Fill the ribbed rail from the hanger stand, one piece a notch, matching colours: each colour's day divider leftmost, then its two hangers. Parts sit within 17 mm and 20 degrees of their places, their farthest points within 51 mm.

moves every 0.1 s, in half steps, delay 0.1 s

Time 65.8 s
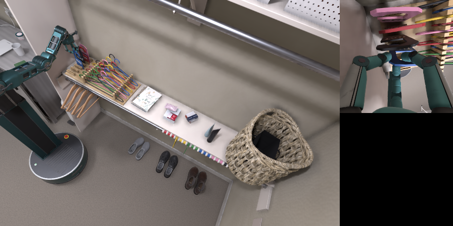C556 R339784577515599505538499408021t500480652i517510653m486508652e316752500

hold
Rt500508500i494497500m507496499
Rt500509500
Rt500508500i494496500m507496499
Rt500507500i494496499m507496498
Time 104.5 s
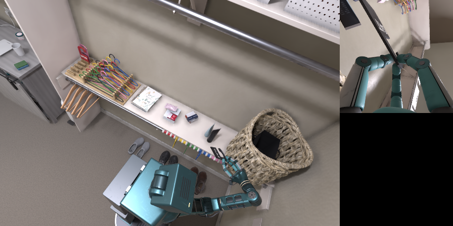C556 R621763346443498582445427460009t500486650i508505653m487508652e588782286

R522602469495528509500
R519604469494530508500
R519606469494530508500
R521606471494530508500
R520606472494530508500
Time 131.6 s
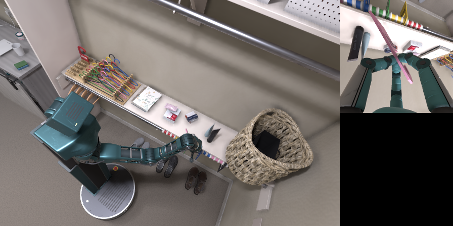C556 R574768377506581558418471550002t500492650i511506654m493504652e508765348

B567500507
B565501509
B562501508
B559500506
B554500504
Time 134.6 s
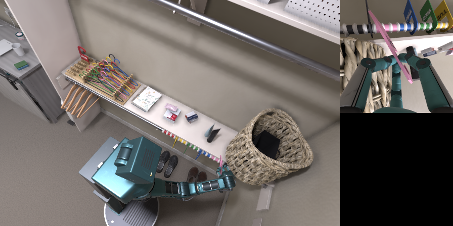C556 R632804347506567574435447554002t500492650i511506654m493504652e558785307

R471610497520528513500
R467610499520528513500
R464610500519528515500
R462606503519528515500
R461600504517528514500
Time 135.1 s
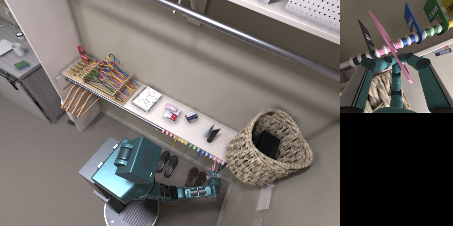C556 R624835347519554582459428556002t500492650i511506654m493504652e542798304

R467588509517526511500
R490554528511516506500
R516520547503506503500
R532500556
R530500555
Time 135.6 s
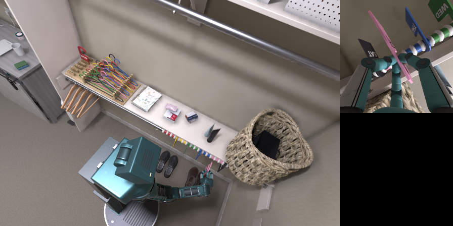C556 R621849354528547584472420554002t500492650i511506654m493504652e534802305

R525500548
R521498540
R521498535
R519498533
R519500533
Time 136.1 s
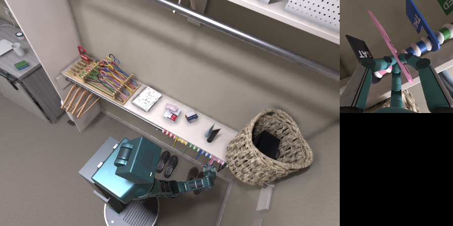C556 R627849365528547584472421554002t500492650i511506654m493504652e543796311

R518504535
R516508531
R514512524
R509518518
R507522511
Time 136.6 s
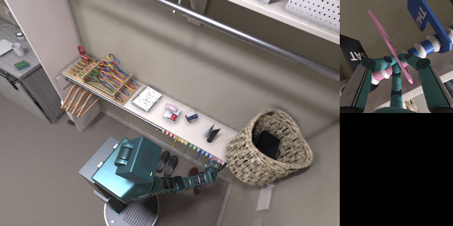C556 R632851373528547584472421554002t500492650i511506654m493504652e550790316

R503522505
R503516505
hold
hold
R498500499
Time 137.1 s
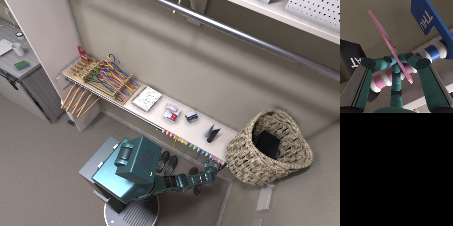C556 R632856375528547584472421554002t500492650i511506654m493504652e555785318

hold
Rt500495500i506504500m494503500
Rt500492500
Rt500492499m494503500
R500500500t500495500i507504500m494504500
Rt500501500i503502500m493504500
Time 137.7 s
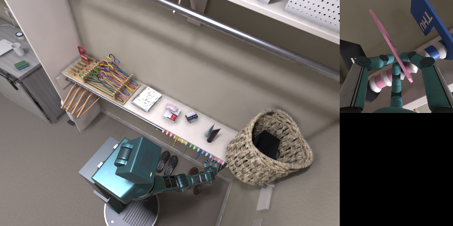C556 R632856375528547584472421554014t500485650i516510654m489506651e555785318

Rt500504501i501500501m492504502
Rm493504504
Ri498499500m498501503
Rm502499502
Rm504498501
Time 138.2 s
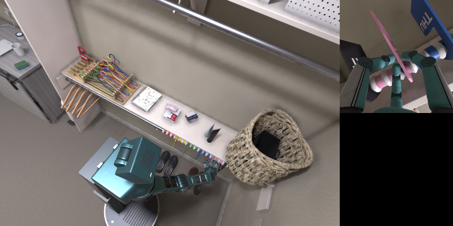C556 R632856374528547584473421554015t500488651i518510655m487507651e555785318

Rm504498501
hold
Rm500500501
R500500497m497502500
R497498482m494503500
R493494461m494503500
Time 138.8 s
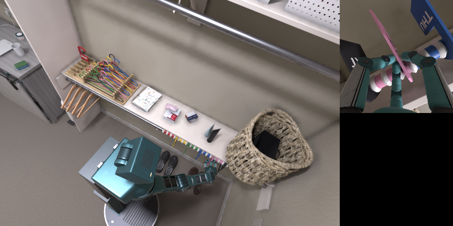C556 R632856374528547584472421554012t500488651i518510654m490506653e555785318

R483490432t500499501i501500499m498501500
R479482414500498500500m501500500
R489466427493488499500t500498502i501501499m502499500
R505446458487478497500
R518434484483470496500
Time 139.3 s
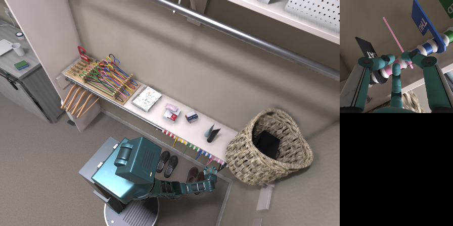C556 R629852359525549583471422555016t500487652i518510653m487508652e546794309

R521430496480466497500
R520426501477466497500
R513422500477466494500
R507422501478466492500
R502424501478466492500
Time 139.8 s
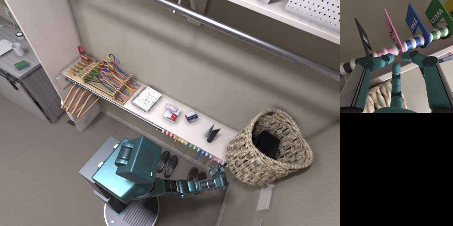C556 R633834356505564577452434557017t500486653i518511653m488507652e557785311

R499422504479466491500i500500499
R495422506480468489500
R491422508479468488500
R487422510479466488500
R486422512480466487500
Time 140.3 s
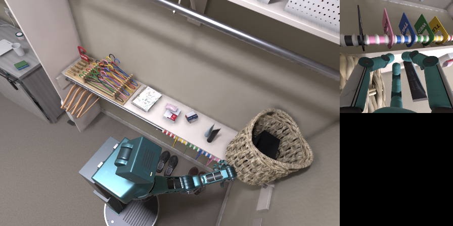C556 R632814357490577562430450551016t500486653i518511652m488507652e563777315

R483420515480468487500
R479420519480468487500
R477420525481468485500
R475418531483468483500
R473416537483468483500
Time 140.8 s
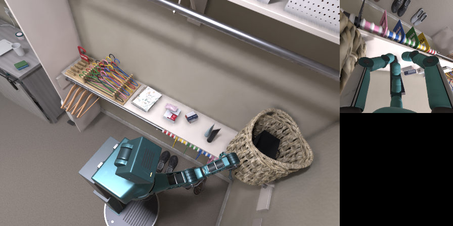C556 R627794361486589544412468536016t500486653i518511652m488507652e565770323

R471414546483468483500
R472414554484468482500
R468414562484468482500
R467414566485470480500
R466420565485470480500
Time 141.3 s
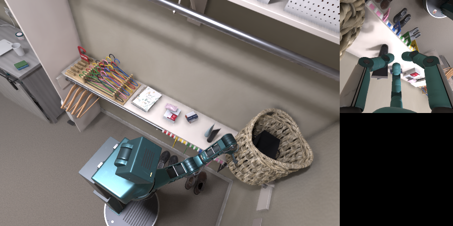C556 R621774371490596528402486515016t500486653i518511652m488507652e565760337

R467428561487472482500
R472444547490478487500
R481462533495486491500
R490482515
R497494503498498499500
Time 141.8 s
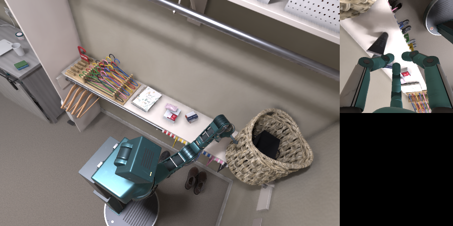C556 R612756386500599515400502492016t500486653i518511652m488507652e561750350

hold
hold
B500500499
R500500500 B500500491
B500500476
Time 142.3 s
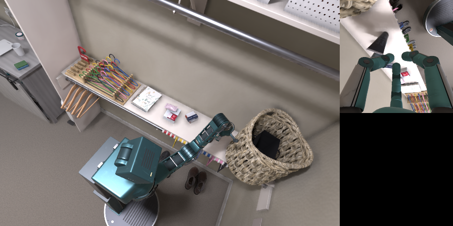C556 R612755386501599514400502491016t500486653i518511652m488507652e561749351

R503500497 B500500458
B500500444
B500500434
R501500496 B500500429
B500500429
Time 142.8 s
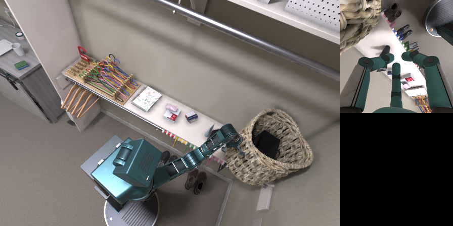C556 R622755365503599514400502506016t500486653i518511652m488507652e566749338

B500500434
B500500445
B500500459
R497500503 B500500475
B499500491
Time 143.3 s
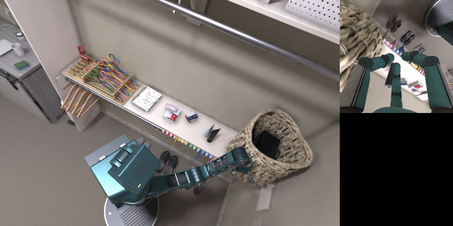C556 R630755334506599513403502526016t500486653i518511652m488507652e570749318

R498500506 B496500501
B491500505
R499498504 B485500506
B479500508
B473500510
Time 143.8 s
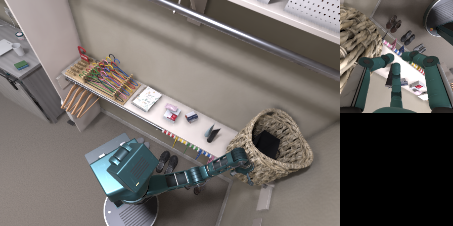C556 R629755334506599513404502528016t500486653i518511652m488507652e568749320

B467500512
B462499514
B457499515
B453499516
B448499516
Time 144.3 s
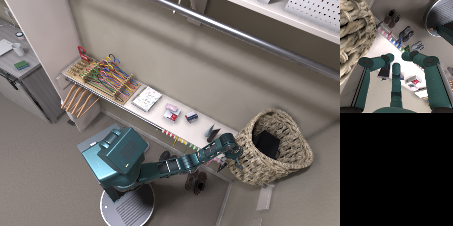C556 R617755355505599513403502524016t500486653i518511652m488507652e557749338

B444499519
B440499520
B436499522
R497500503 B433498524
B430498525
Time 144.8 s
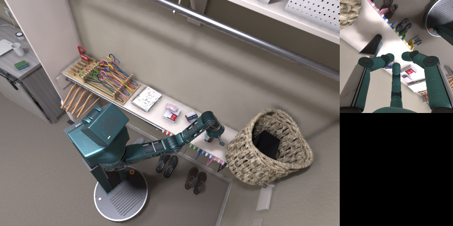C556 R595755387504599514401502517016t500486653i518511652m488507652e536749366

B428498525
B425498524
B424498526
R498498499 B422498526
B422498527
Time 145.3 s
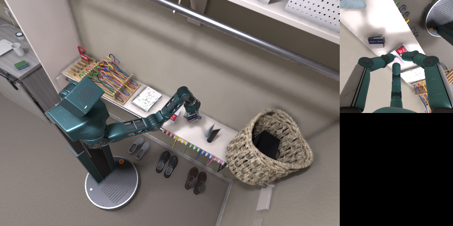C556 R567755423503599514400502509016t500486653i518511652m488507652e507749400

B422498527
B422498527
B422498527
B423498527
B425498526
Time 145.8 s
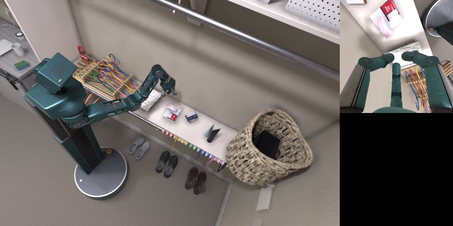C556 R529755462502599514400502499016t500486653i518511652m488507652e472749434

B426498525
B429498524
B431498523
B434498522
B438499521
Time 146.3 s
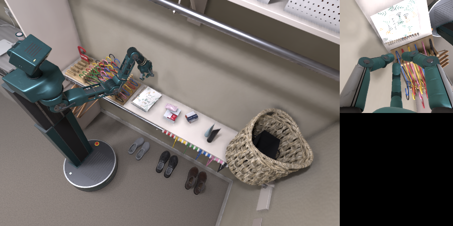C556 R486755498501599514401502489016t500486653i518511652m488507652e436749461

B442499519
B446499519
R504500495 B450499518
B454499516
B459499513
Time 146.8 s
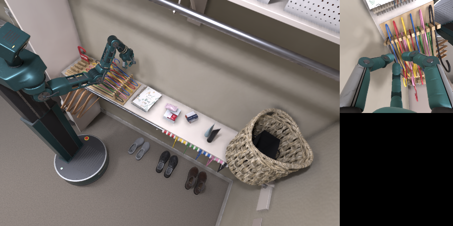C556 R457755520500599514402502482016t500486653i518511652m488507652e407749481

B464499512
B470499509
B476499508
B481499505
B487500504
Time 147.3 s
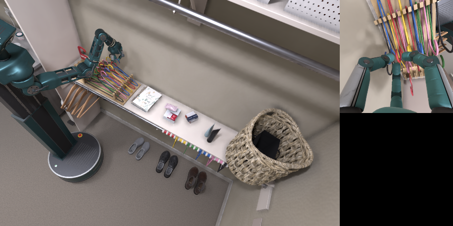C556 R434755534499599514403502477016t500486653i518511652m488507652e389749491

B493500502
hold
hold
hold
hold
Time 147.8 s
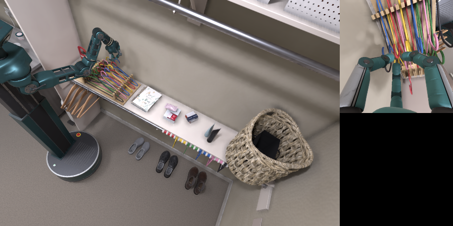C556 R431755535499599514403502477016t500486653i518511652m488507652e385749493

hold
hold
hold
hold
hold
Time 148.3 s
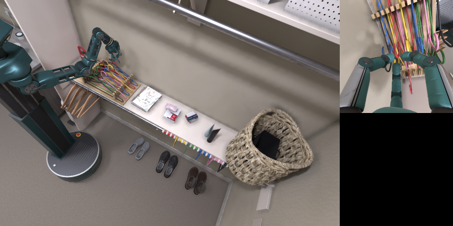C556 R430755536499599514403502477016t500486653i518511652m488507652e385749493

R487500513498496499500
R469502529497490500500
R443502552493482499500
R425504565491478498500
R411504572491474498500
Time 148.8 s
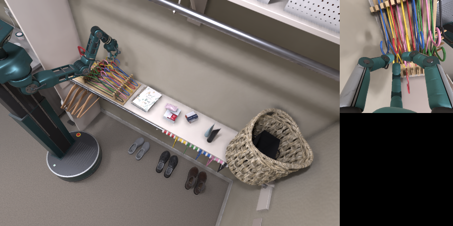C556 R427755540498599513404502472016t500486653i518511652m488507652e381749497

R407504571491474498500
R404504569491472498500
R402504565491472498500
R400504561494474498500
R398502559494474498500
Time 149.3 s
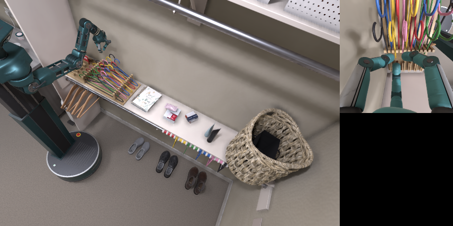C556 R401757559498600503414500448016t500486653i518511652m488507652e366747508

R395504557494472498500
R394504556493472497500
R393506553494472495500
R393506553497472495500
R395508554498470496500
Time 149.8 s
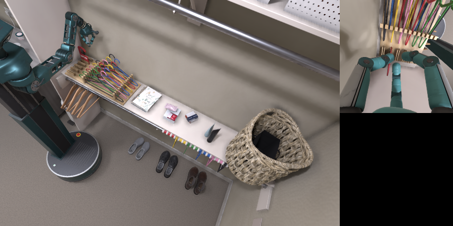C556 R374758573502600496430499429016t500486653i518511652m488507652e348744515

R399508555498470496500
R408514554498472496500
R420522549500474497500
R449532531501484498500
R480536512
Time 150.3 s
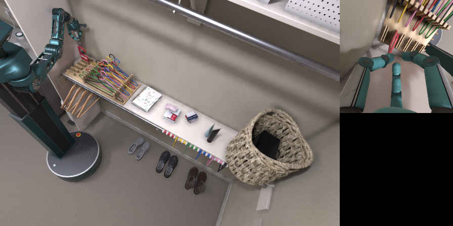C556 R349761587507600495450499413016t500486653i518511652m488507652e333739519

R499526502
hold
R501500498500500500500
R501500498
hold
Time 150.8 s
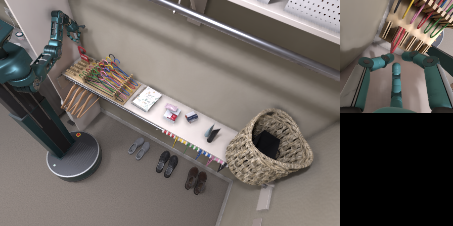C556 R346766589507600496452500412016t500486653i518511652m488507652e331741518

Rt500492500i499499500m495503500
hold
hold
hold
R498500499
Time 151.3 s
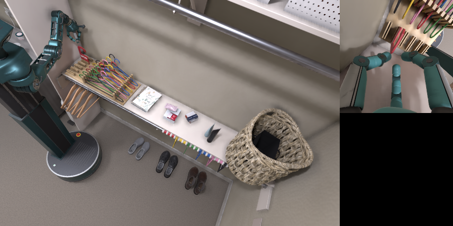C556 R346766589508600496452500412024t500479653i518510652m483510652e331741518

hold
hold
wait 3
R500514500
R497528500
R496544502
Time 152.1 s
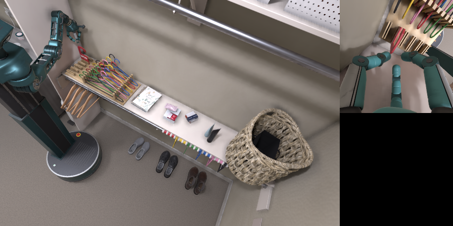C556 R346767589508600496452500412025t500478653i517510652m483510652e331742518

R496550502
R496550502
R496542502
R497534503
R499530502
